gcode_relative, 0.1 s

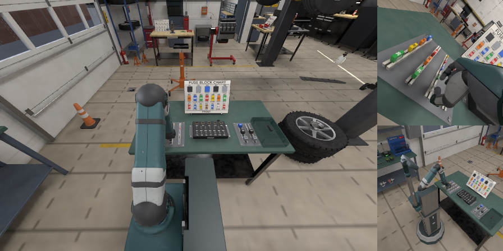R 73 -496 40, 0 0 -100, -1 -100 0, 13, tips 17 27 106, 17 67 108, 7 43 74. Base. Head -90 47. Camera -60 93 817, 0 -69 -73, -100 0 0

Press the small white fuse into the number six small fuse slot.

G91 G1 X0.1 Y1.9 Z-5.9 A0.0 B0.0 C0.0 S12.5
